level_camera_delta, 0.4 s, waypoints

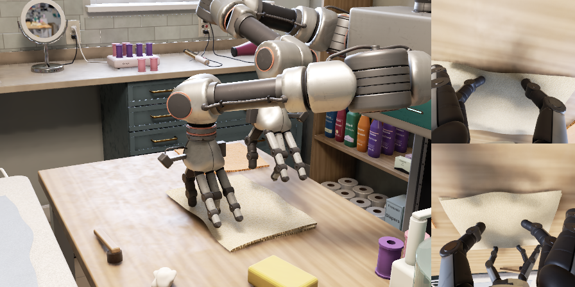R 109 422 1092, -9 99 -9, 51 -4 -86, 64, tips 0 -42 145, 23 102 129, 0 40 147, -23 102 129. L -23 476 1008, 1 100 -3, -51 3 86, 65, tips 0 42 145, 23 -99 132, 0 -40 147, -23 -103 129. Base. Camera 506, 0 32 95, 100 -1 0

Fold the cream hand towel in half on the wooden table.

R500500500500500500499t500499500i500500500m500500500r500500500 L500505500500500500499t500500500i500496496m500500500r500500500 B500500500
